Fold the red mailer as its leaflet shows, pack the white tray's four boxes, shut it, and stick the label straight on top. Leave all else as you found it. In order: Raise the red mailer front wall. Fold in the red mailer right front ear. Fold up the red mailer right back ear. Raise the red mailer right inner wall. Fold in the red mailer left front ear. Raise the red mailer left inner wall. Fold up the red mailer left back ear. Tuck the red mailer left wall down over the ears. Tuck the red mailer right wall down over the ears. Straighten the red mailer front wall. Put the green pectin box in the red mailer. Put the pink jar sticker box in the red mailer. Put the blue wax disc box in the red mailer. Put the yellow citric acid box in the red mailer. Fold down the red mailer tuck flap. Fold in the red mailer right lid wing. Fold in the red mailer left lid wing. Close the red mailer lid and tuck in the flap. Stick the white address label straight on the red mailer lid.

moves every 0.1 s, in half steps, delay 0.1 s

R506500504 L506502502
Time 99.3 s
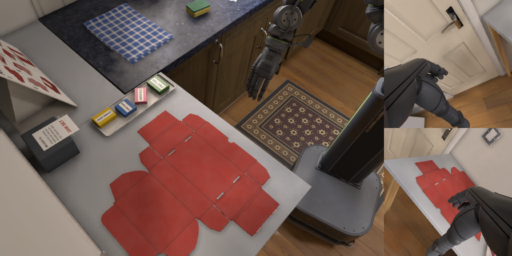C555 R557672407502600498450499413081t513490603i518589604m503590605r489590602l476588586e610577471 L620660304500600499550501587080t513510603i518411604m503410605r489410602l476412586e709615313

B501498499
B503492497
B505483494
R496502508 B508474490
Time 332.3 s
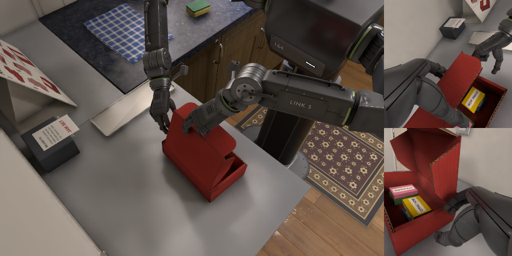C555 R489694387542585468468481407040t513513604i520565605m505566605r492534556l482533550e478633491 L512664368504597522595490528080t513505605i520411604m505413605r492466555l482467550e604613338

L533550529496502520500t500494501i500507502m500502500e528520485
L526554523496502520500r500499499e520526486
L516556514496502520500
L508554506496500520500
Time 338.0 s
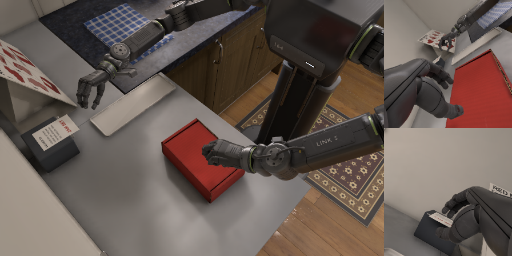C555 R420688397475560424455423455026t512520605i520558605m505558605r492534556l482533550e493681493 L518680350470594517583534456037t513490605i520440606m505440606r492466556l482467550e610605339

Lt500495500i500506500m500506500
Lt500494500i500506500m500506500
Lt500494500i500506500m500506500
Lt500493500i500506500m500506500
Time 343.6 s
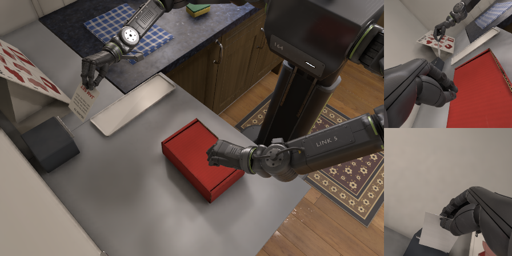C555 R428669402472557423455421458000t512535604i520544605m505546604r491536547l482536542e487658511 L518680351470594516583534456000t513465604i520459605m505459605r491466551l482466546e610605339

hold
R516498494t501507497i499495498m500496498e498502496
R532496487498502500500e496490500
R563494475496502498500
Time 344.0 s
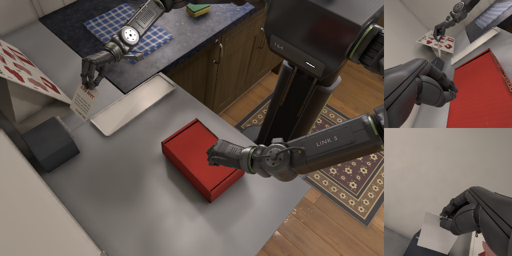C555 R429669402472557423455421458000t512536603i520544605m505546605r491536547l482536542e487658511 L518680351470594516583534456000t513465604i520459605m505459605r491466551l482466546e610605339

R591494466496504498500
R615494460496504496500t502509497m499495498
R625496457496504496500t502510496i498494497m499494497
R629496453496502494500t502511496
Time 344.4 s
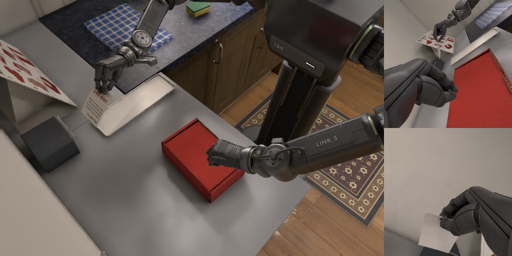C555 R441668397471556422453421461000t512535603i520543605m505545604r491536547l482536542e486654512 L518680351470594516583534455000t513465604i520459605m505459605r491466551l482466546e610605339

R631496451494502494500
R631494451494502494500
R633494451494504496500i499493498
R633494451496504496500
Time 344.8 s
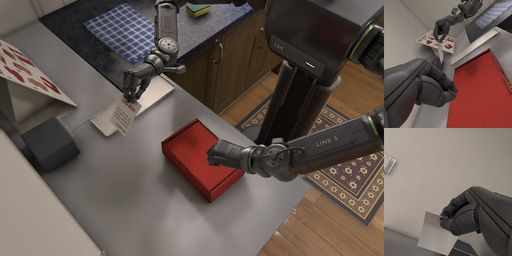C555 R466667388471554421449421465000t512536603i519544605m505545604r491536547l482536542e485658504 L518680351470594516583534455000t513465604i520459605m505459605r491466551l482466546e610605339

R631494451496504496500
R631496451494502494500
R631496451494502496500
R629504451494502496500
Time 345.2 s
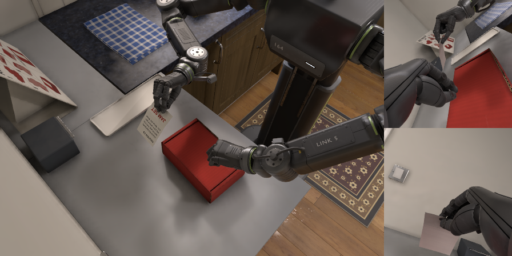C555 R487667379471553420446422468000t512535604i520543605m505545604r491536547l482536542e485668489 L518680351470594516583534456000t513465604i520459605m505459605r491466551l482466546e610605339

R625512451e544586393
R605520458498502498500e558590413
R577524468t502508498i499495498m500496498e561582441
R544518481t501507498i499496498e545556469
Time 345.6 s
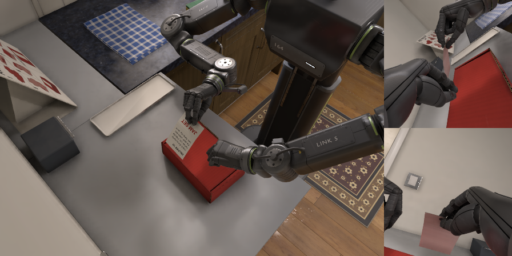C555 R505669371471551419445422470000t512535604i520543605m505545604r491536547l482536542e490679476 L518680350470594516583534456000t513465604i520459605m505459605r491466551l482466546e610605339

R520510492
hold
hold
hold
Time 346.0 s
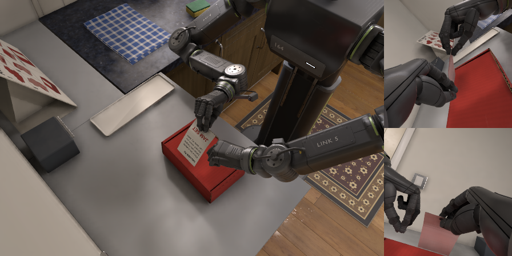C555 R511671369471551419444422471000t512535604i520543605m505545604r491536547l482536542e496686472 L519680351470594516583534456000t513465604i520459605m505459605r491466551l482466546e610605339

hold
hold
hold
R500500504
hold
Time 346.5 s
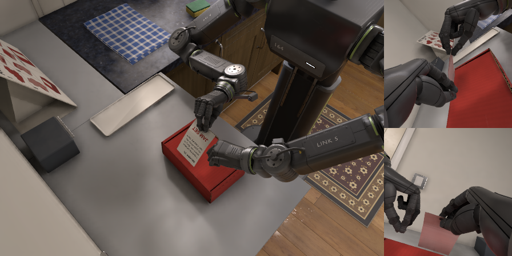C555 R511671369471551419445422471000t512535604i520543605m505545604r491536547l482536542e496686472 L519680351470594516583534456000t513465604i520459605m505459605r491466551l482466546e610605339

hold
R500500502
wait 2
R500508500
R500518498e514516506
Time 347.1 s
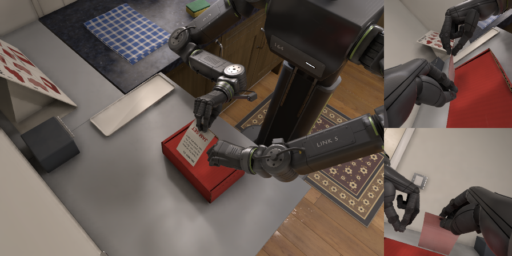C555 R510671369471551419445422471000t512535604i520543605m505545604r491536547l482536542e496686473 L519680351470594516583534456000t513465604i520459605m505459605r491466551l482466546e610605339

R506528504e526530515
R514532512e528532521
R520536518
R522538518 L500498504
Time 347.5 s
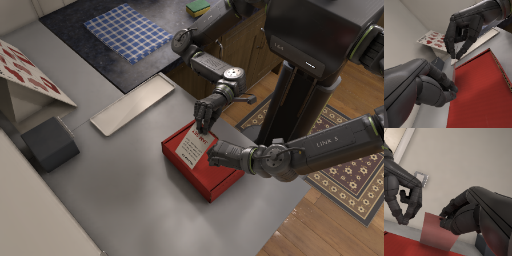C555 R511676370471551419445422471000t512535604i520543605m505545604r491536547l482536542e500691476 L519680350470594516583534456000t513465604i520459605m505459605r491466551l482466546e610605339

R520540518 L492502510
R518542516 L482508520e486520496
R516542514 L463516537e474534493
R514542512 L449524553
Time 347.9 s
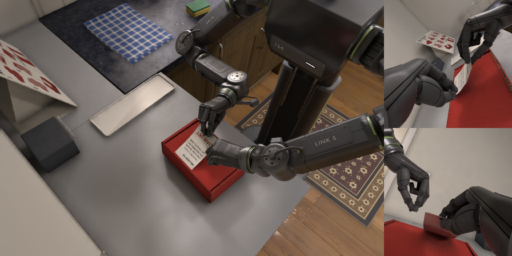C555 R515683372470551419445422471000t512535604i520543605m505545604r491536547l482536542e502694479 L517681352470594516583534455000t513465604i520459605m505459605r491466551l482466546e608607339

R512538510 L443528559
R510534510 L447532555
R506522506 L461534541
R504510504 L477538528
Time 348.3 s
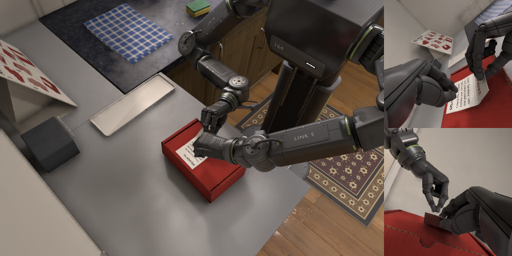C555 R516690374471551419445422471000t512535604i520543605m505545605r491536547l482536542e504695481 L507686361471594516583534455000t513465604i520459605m505459605r491466551l482466546e600613340

L490538516
L496534508
L500522504
Lt500492497i498506498m499504498
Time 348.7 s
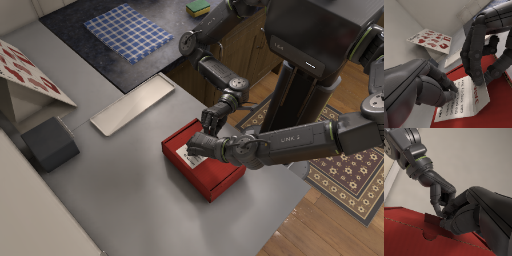C555 R516690374471551419445422471000t512535604i520543605m505545605r491536547l482536542e505695482 L505692364470594517583534456000t513463603i520458605m505459605r491466551l482466546e598618339

Rt503509497m499495497 L500512504t503477488i495514494m498512493
Rt504510496i498495498m499494497 Lt506466475i493521488m498519487r500499499l500500499
Rt503512495i498494497 Lt506466474i493520488m497519487r500499498l500500498
Rt503507498i499496499m500496498 Lt506466475m497519488
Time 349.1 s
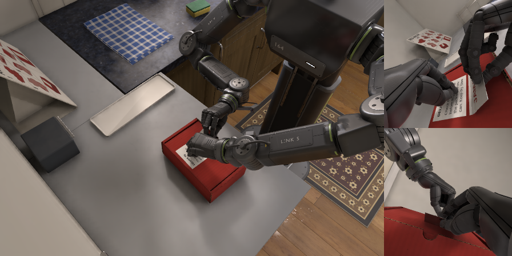C555 R516690374471551419445422471000t512535604i520543605m505545605r491536547l482536542e505695482 L505692364470594516583534456000t513460602i520461604m506460604r491466551l482466546e598618339

Rt501503499i500498499m500498499 Lr500499498l500499498
R500496500t500499500i501500500m500499500 Lt507467475r500499498
R498494500500500498500i500501500m500501500 Lm498518488
R496492498504500496500t500499500i500502500m500502500
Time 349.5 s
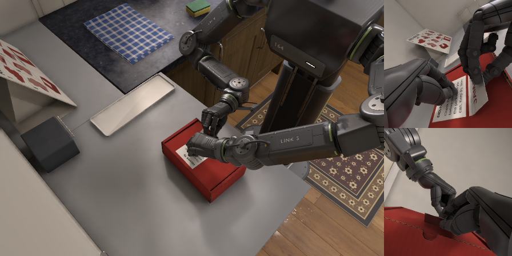C555 R516690374471551419444422471000t512534604i520543605m505546605r491536547l482536542e504695481 L505692364470594516583534455000t513458601i519462604m505460603r491464548l481465543e598618339

R494492498506500492500t500498500i500503500m500503500 Lr500500499
R494492498508500490500t500497500i500504500m500503500 Lt505473481i496514492m498515491r500499498l500499498
R500494502510500488500t500493500i500507500m500505500r500500502l500499503 Lt503480487i497510495m498511494
R510496510512500486500t500493500r500499503l500499502e504504498 Lt501488492i499506497m499507497r500499498
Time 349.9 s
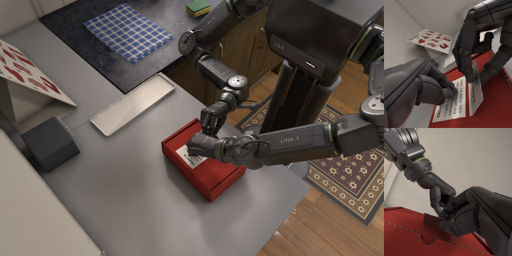C555 R516689373473555421441426468004t512531604i520547605m505549605r491536547l482536542e503694480 L505692364470594516583534455000t513458601i519461604m505460603r491463546l481464542e598618339

R520498516514500484500t500493500r500498506l501498505e512510500 Lt499496497i501502499m498503500r500499498l500499499
R526496523514500484500r500499503l500499502e518516502 Lt498504500i502498501m499499502
R526494523512500486500t502498500l501498503e516514502 Lm501497503r500501501l501501501
Rt503498500r500500502l501499502e512510502 Lr500501503l501502503
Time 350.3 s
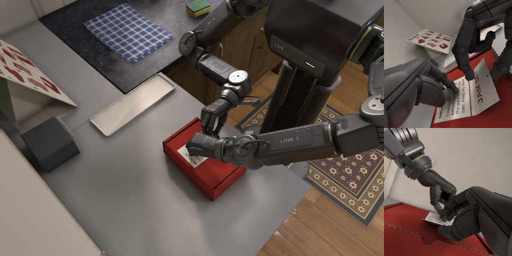C555 R518689376478564426435434463015t510525604i520552605m505552605r491534552l482533547e506696481 L505692364470594516583534455000t513460601i521460605m504463602r492463545l481463541e598618339

Rt503499500l501499502 Li500499500r500501504l501502504
Rt501501500 Lr500501503
Rt500502500r500500502l500500501 Lt498503500r500501502
Rt499502500 Ll500501501
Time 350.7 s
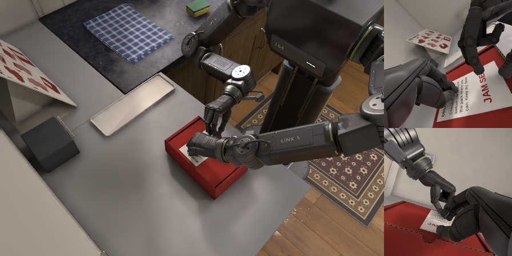C555 R520689377480566427433437461016t513524604i520552605m505552605r491534554l482532549e506697481 L505692364470594516583534455000t513461601i521460605m504462602r492465549l482466545e598618339

Lr500500501
Li501498501m499496504
hold
R500502498 Li502498501
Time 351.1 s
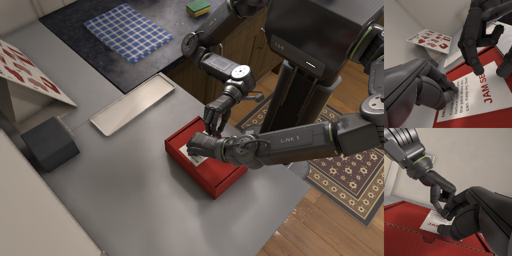C555 R520689377480566427433437461014t512526604i520552605m505552605r491534555l482532550e506697481 L505692364470594516583534455000t513462600i521460605m504463602r492465550l482467546e598618339

hold
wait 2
R500498500 Li499500500
R500490500e498490500 L500500498e498500498
R500474500e498474500 L500484498i499501500e498484498
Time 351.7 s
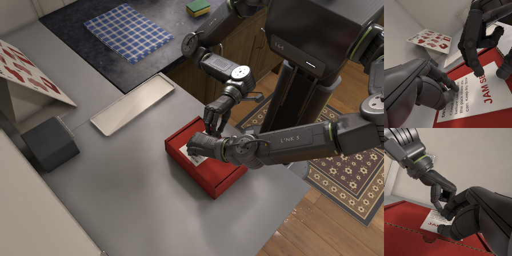C555 R520689377480566427433437461014t512526604i520552605m505552605r491534555l482532550e507697481 L505692364470594516583534455000t513462600i523458606m504463602r492465550l482467546e598618339

R502454500e498458498 L500462500m499495503e498462500
R502438502e498448496 L502442502e500444502
R504436504e498446496 L504436504t498502501e500440502
R504442504e498446498 L504440504e498446502
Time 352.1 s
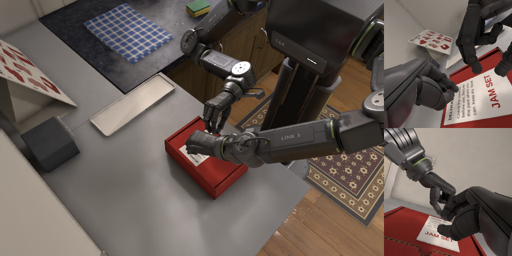C555 R519681377480566428433437461014t512526604i520552605m505552605r491534555l482532550e506689480 L505686364470594516583534456000t512463600i522459605m503459605r492465550l482467546e598610339

R502446502e498446498 L502444502m501500500e498448502
R500450500e500448500 L502450500t500489495i498506497m500506496r500500501l501500501e496452500
R500460500e502450504 L502460500t502474485i495514493m499514491r500501500l501500500e496460498
Re502466506 Lt502476486i495512494m500513492r500500498l501499498e496476498
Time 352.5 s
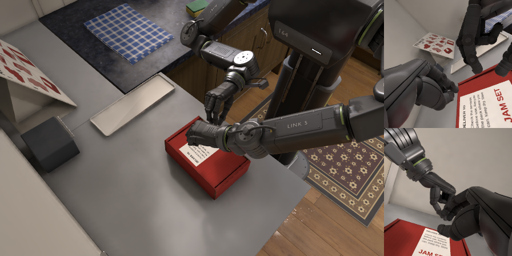C555 R520673377480566427433437461014t512526604i520552605m505552605r491534555l482532550e506682480 L505677364470594516583534456000t511462601i521461605m502459605r492465551l482467546e598603339

Lt500487493i499505498m500509495
Lt498494496i502501499m497504498r500500498
Lt498503500i503496502m496500501r500499498l500500498
Lt497504500i502495502m496499502l499499499
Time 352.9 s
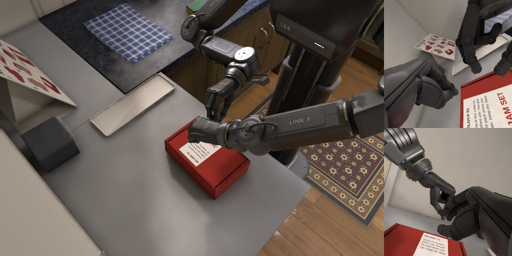C555 R519671377480566427433437461014t512526604i520552605m505552605r491534555l482532550e506678481 L505675364470594516583534456000t512461600i520463604m505459605r492465548l482466544e598600339

Lt498504500r500499500l500500501
Rt500499500i500502500m500502500 Lm500499500r500500502
R496494508500494502500t500493500i500508500m500507500 L500504500i500499500r500501502l501501502
R486490520500484502500t500488500i500513500m500512500 L498516498t501484493i497509497m500508495r500501502
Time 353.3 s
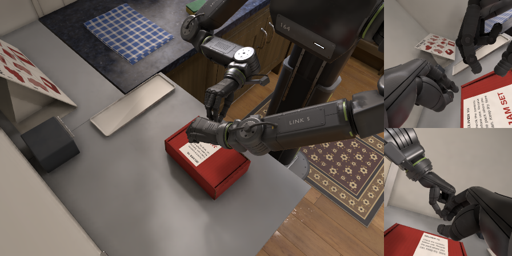C555 R519671377480566427433437461015t512525604i520552605m505553605r491534555l482532550e506678481 L505675364470594516583534456000t510464600i522459605m503458606r492464548l482466544e598600339

R469482533500472504500t500484500i500516500m500516500 L492538494500498500500t503471482i494516492m499516489l500500501
R455476547500462504500t500483500i500517500m500517500 L486562490500496500500t505467476i493516491m500518487r499499499l500499499
R439472559500456504500t500484500i500516500m500516500 L486572490t501482488i497509495m499512492r499500498l500500498
R425470568500454502500 L490570492498496502500t498492495i499506496m497508495r500499498l500500498
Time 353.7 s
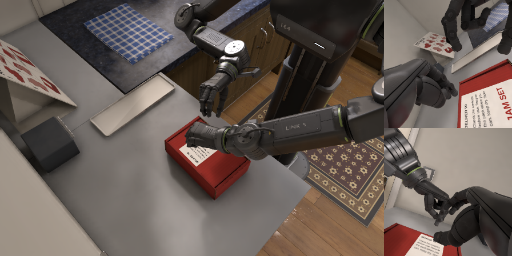C555 R514668382490566425442435451054t512506605i520573605m505573605r491534555l482532550e496665496 L503682362470594516583534456000t513452595i518465603m505461603r492465549l482466545e595608339

R410468574500458502500 L496556496t496499500i501502498m497504498r500499498l500500498
R398468578500462500500e474340619 L502544500t495505503i504496500m497498501r500499498
R394470576500468500500e492358598 L506522502t496509504i506491504m498489507r500499498l500499498
R397472570500472498500 L508496504t496512505i504493503m499492505r500500499l500499500
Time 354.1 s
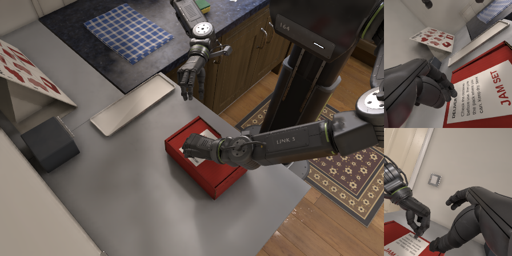C555 R502663393506565425455434440069t512499604i520581605m505580605r491534555l482532550e490646512 L502691362469594515584534457000t511453597i518466601m503464601r492464547l482466542e594615338

R409478560502476498500 L514480510500500500500r500501502l500500502
R429486549504480498500 L530480525r500501503l501501503
R451492537 L543488539r500501503l501501503
R474496523502494500500 L553492547
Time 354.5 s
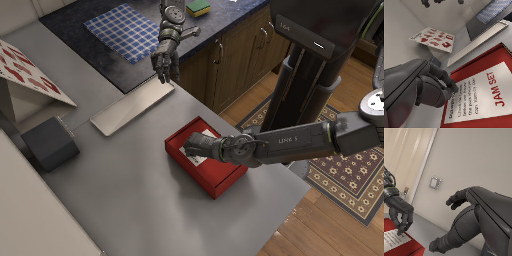C555 R486659403518566427464435433069t512498604i520581605m505580605r491534555l482532550e493634524 L504690363469594515584534457000t512456598i522460604m503461604r492465548l482465544e596614337

L551500545
L535516531r500500501l500500501
L520528516i499500499
L508526506
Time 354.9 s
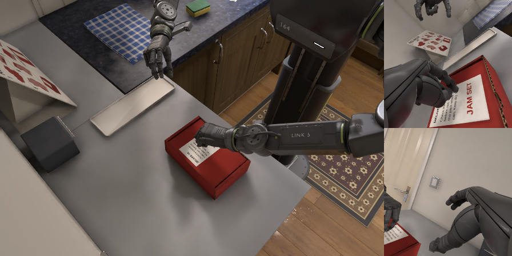C555 R482659406520566428466436431069t512498604i520581605m505580605r491534555l482532550e495636526 L512690371469594515584534457000t512456599i522459604m503461604r492465550l482466546e603617334

L506510502m500496501
L508488504
L516476512
L528474525m500497502
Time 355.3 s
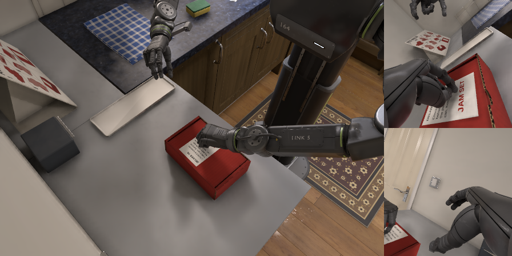C555 R482659406520566428466436432069t512498604i520581605m505580605r491534555l482532550e495636526 L512692371469594515584534457000t512456599i521459603m503460604r492465551l482466546e603618334

L537490533t494517505i501496501m500493503r500501505l500501504
L531514529t494513505i501498501m500495503
L520528516i500499501
L508526506m500498501
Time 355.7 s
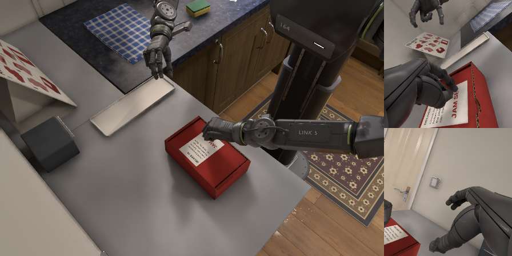C555 R482659406520566428466436432069t512498604i520581605m505580605r491534555l482532550e495636526 L517691376469594515584534457000t509466603i522457604m503456606r492466555l482467549e608619333

L504510500t500509501i499492501m500490500
R500500500 L502492500t503517501i501486500m500485499
L506472494t505526501i500482500m501483499
L520444478500496500500t507533501i500481501m501483500
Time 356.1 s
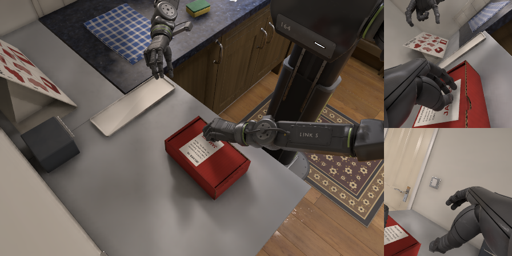C555 R482659406520566428466436432069t512498604i520581605m505580605r491534555l482532550e495636526 L518691376469594515584534457014t509472602i522447604m503444606r492466556l482467550e608618333

L539428459500492500500t505529499i499481501m501483500
L557428437500486500500t500516500i499482500m501483500
L568436423502484500500t498506501i499488500
L574442415502482500500t498499501
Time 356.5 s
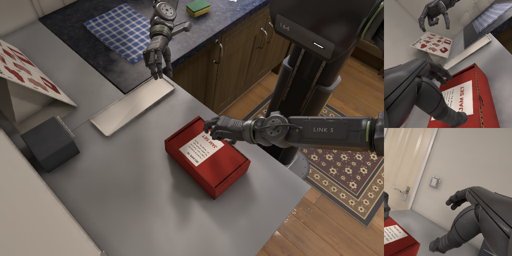C555 R482659406520566428466436432069t512498604i520581605m505580605r491534555l482532550e495636526 L524681369468594513586534462069t513504603i521423605m505422606r492466556l482467550e619607331

L574442413500482500500i499498500
L576444416500482500500
L572446419500482498500
L565452427500484498500t501500500m501500499e574454519
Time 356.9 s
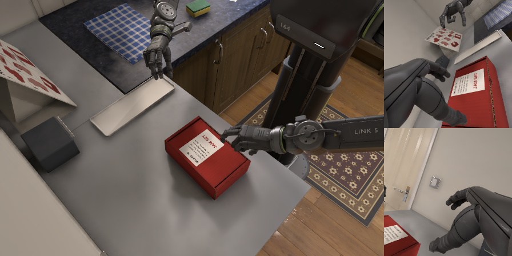C555 R482659406520566428466436432069t512498604i520581605m505580605r491534555l482532550e495636526 L536671354466594510589535471070t512502604i520420605m505419606r492466556l482467550e634597333

L557456437500486498500e574480515
L549464445500488498500e570502511
L539472453500490498500e558508509
L529480467e538508507
